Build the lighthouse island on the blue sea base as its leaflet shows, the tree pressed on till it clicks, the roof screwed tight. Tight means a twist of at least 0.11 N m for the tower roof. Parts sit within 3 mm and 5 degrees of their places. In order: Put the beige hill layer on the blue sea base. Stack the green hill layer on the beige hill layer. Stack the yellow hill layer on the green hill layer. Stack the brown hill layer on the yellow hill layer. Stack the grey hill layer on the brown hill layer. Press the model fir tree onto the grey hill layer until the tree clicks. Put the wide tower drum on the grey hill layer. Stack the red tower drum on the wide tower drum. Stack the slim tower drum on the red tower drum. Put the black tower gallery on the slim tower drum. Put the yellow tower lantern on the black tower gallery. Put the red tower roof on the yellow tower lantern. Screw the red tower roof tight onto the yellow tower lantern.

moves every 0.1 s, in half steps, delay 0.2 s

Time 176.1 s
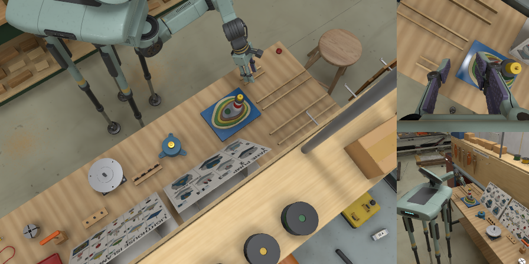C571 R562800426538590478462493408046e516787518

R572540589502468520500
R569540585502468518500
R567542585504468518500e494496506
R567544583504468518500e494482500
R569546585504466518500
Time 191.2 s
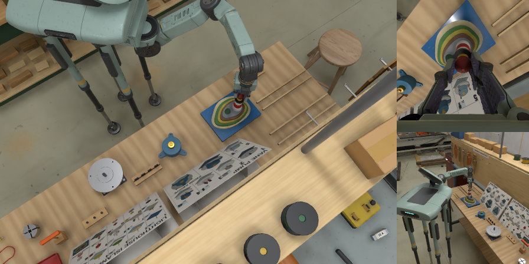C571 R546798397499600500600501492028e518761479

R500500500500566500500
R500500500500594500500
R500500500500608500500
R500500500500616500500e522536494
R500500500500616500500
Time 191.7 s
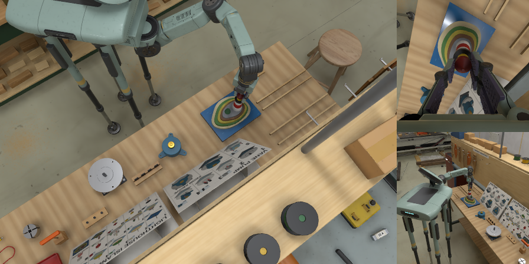C571 R546798397500600500583501444028e520764479

R500500500500618502500
R500500500500618502500
R500500500500616502500
R500500500500616502500e504510498
R500500500500618502500
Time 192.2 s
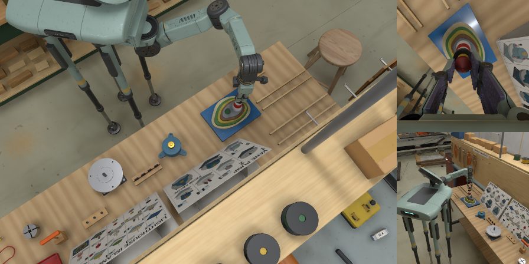C571 R546799397500600501483501401028e525774477

R500500500498618500500e498494504
R500500500498616502500
R500500500500616502500e498498502
R500500500500618502500e498498500
R500500500500616502500e500502500
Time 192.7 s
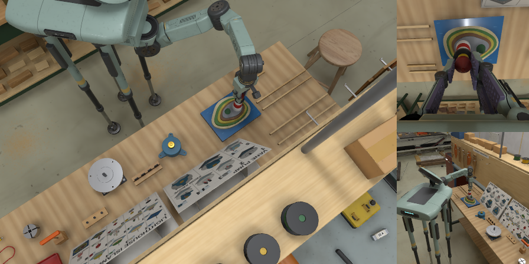C571 R546799397500600501406500466028e526774477

R500500500500618502500e498498502
R500500500500618502500
R500500500500616502500e500502500
R500500502500618502500e500500500
R500500502500618502500e502504500
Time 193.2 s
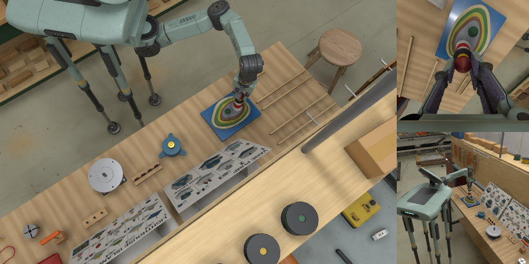C571 R546799397500600500417500555028e525774477

R500500502500616500500e500498500
R500500500500618500500
R500500500500616500500e498494500
R500500500500618500500
R500500502500616500500
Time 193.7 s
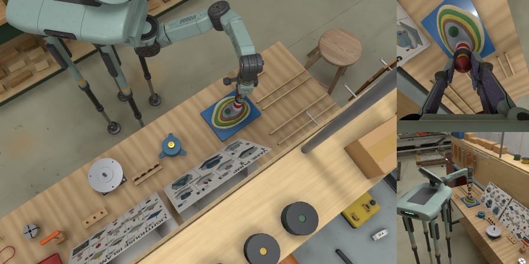C571 R546799397500600500506500600028e526775477

R500500502500610500500e504510496
R500500502500594500500e496490502
R500500500500576500500
R500500500500554500500
R500500500500530500500
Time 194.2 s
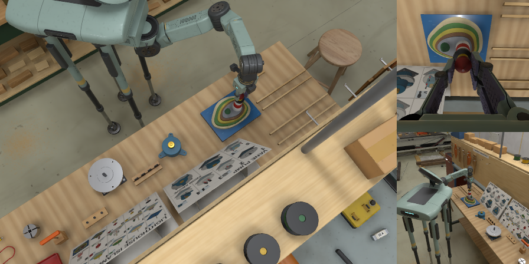C571 R546799397500600500585500553028e526775476

hold
hold
R500500500500500500514
R500500500500500500509
hold
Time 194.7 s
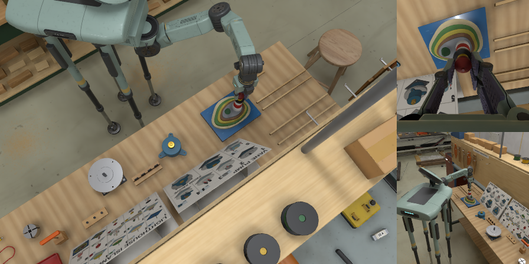C571 R546799397500600500593500537028e526776476

hold
R500500500500494500500
R500500500500466500500
R500500500500434500500
R500500502500406500500
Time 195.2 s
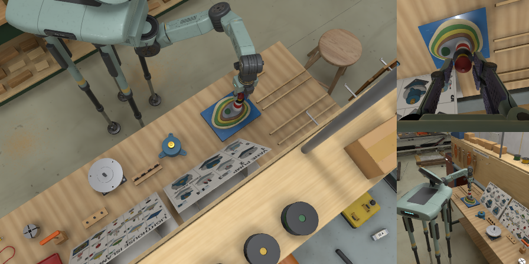C571 R546799397500600500592500540037e526776476

R500500500500392500500e484468508
R502500500500386500500
R500498500500384500500
R500500500500384500500
R500500500500382500500e490480504
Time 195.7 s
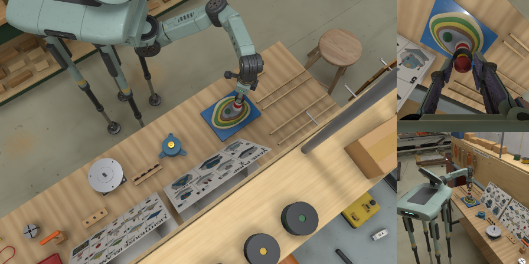C571 R546799397500600500527500596037e523770478

R500500500500382500500e494490502
R500500500500382500500e500500502
R500500500500386500500e500500500
R500500500500384500500e500500500
R500500502500382500500e498498500
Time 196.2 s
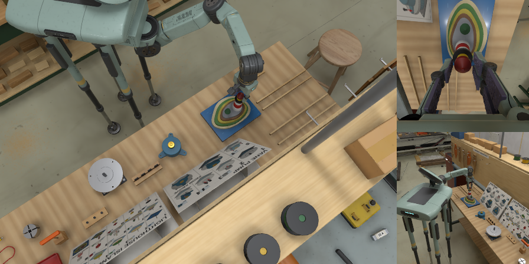C571 R546799397499600500430499572037e521765479

R500500500500384500500e502502500
R500500500500380498500e500498500
R500500500502384500500e500500500
R500500502502382500500e498498500
R500500500500384500500e502502500
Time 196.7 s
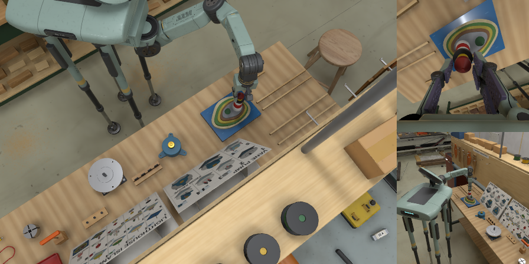C571 R546799397500600500403500475037e521765479

R500500500500384498500e500500502
R500500500500384500500e500502500
R500500500500384500500e498498500
R500500500500384500500e500500500
R500500500500382500500e500496500
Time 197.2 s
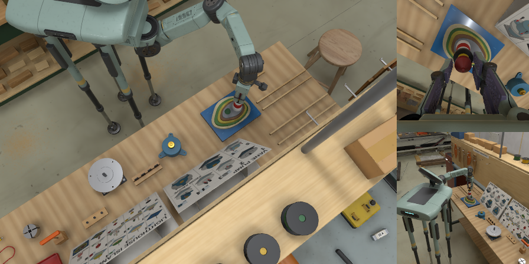C571 R546799397499600500482500402037e521765479

R500500500500384500500e500498498
R500500500502380500500e498498498
R500500500502384500500e502504498
R500500500500392500500e502502500
R500500500500402498500
